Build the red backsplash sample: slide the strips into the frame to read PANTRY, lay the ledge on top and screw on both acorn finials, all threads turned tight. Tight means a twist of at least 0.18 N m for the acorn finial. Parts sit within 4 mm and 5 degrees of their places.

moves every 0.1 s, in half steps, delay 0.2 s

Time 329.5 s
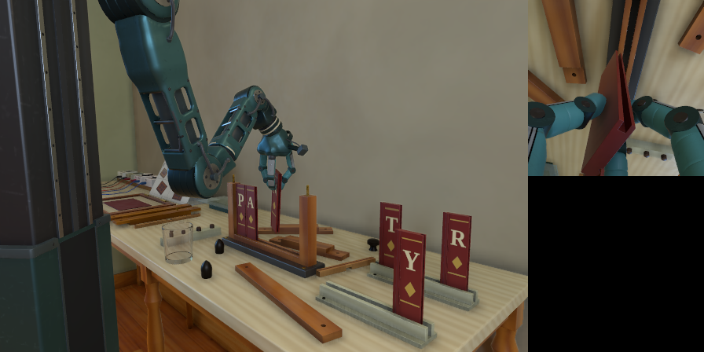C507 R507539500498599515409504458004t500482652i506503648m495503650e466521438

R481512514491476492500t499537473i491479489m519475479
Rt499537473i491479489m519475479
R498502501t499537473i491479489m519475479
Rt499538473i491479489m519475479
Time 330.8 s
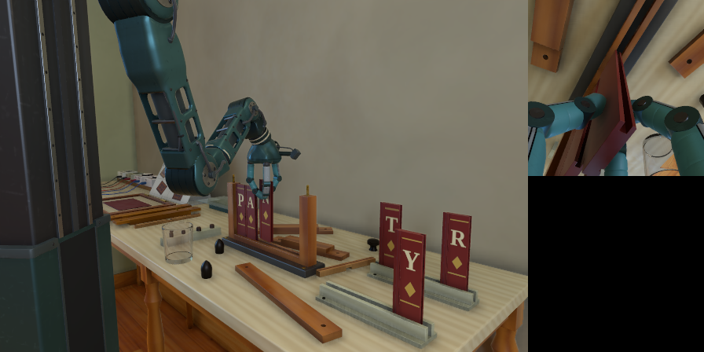C507 R503545503496600504423500436004t500482652i506504648m495503650e466520439

R496516501506500505500t499538472i492479489m519475479
R490506507t499538472i492479490m519475479
R487500511499500498500t499538472i492479490m519475479
R487502512494500495500t499538472i492479489m519475479
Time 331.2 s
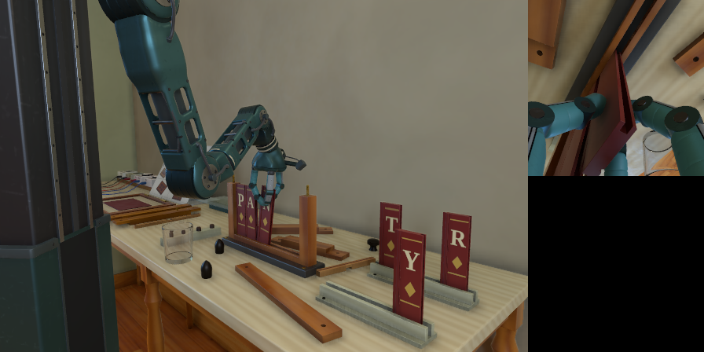C507 R503549503488599509424497435004t500482652i506504648m495503650e467521436

R486504515489500491500t499538472i492479489m519475479
R485504519486500490500t499538472i492479489m519475478
R485504517486500490500t499538472i492479489m519475478
R486502515489500491500t499538472i492479489m519475478
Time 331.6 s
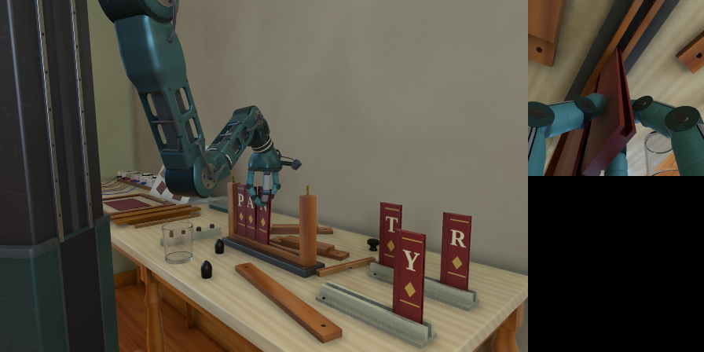C507 R501550505492600505424497435004t500482652i506504648m495503650e466521438

R492502509t499538472i492479489m519475478
Rt499538472i492479489m519475478
R500500500500500500500t499538472i491479489m519475478
Rt499538472i491479489m519475478
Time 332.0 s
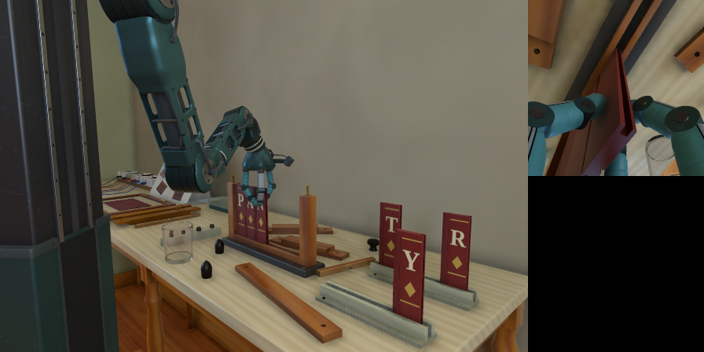C507 R498550508498600497424497436004t500482652i506504648m495503650e464519442

Rt499538472i492479489m519475478
Rt499530481i491487492m518483484
Rt500511495i497495498m505493496
Rt500499500i501500500m499500500
Rt500499500i501501500m499501500
Rt500499500i502501500m498501500
Rt500499500i502501500
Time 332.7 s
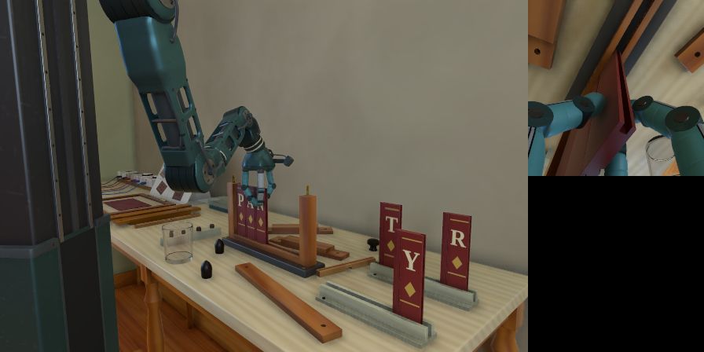C507 R498550508498600497424497436006t500480652i507504649m494504651e464519442

Rt500496499i507504501m493504500
Rt500492499i513507502m485509500
Ri511506503m486508501
Rt500498500m491505501
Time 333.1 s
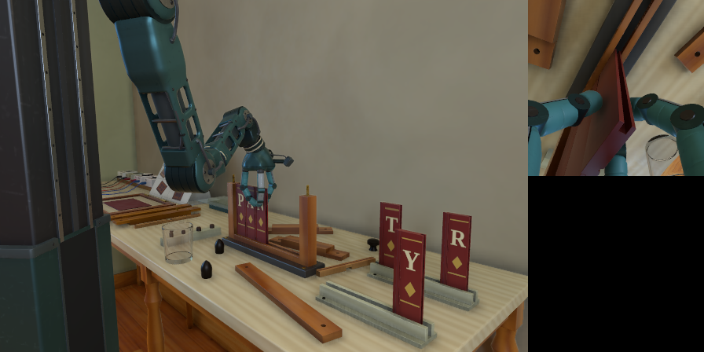C507 R498550508498600497424497435016t500476652i512507649m489506651e464519442

R500498500t500503501i503502502m497502502
R500488500i502501501
R500474500
R500450500
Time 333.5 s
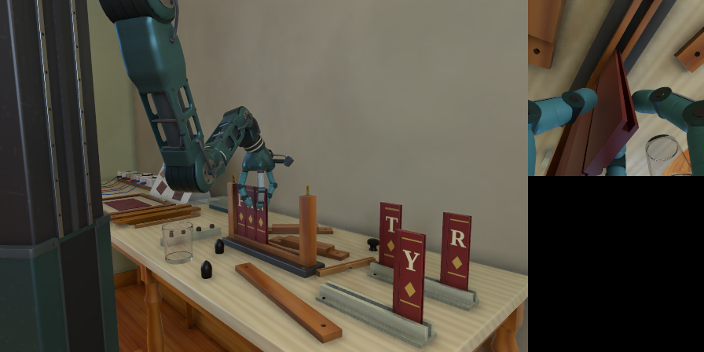C507 R498550508498600497424497436034t500473652i521512652m478513652e464519442

R505428496500502500500t500499500i501501500
R526418483497512499500m499500500
R554424466492524496500
R584446453489536493500
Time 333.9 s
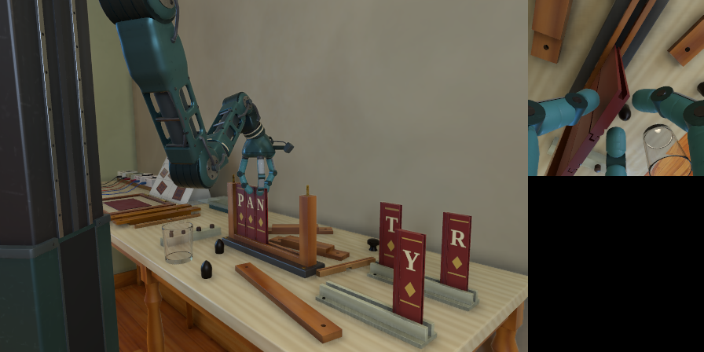C507 R500536507499600497422497438035t500474653i522513652m478513653e467517448

R605470448487544492500
R615490445486548490500
R614498443488546487500
R611504440489544485500
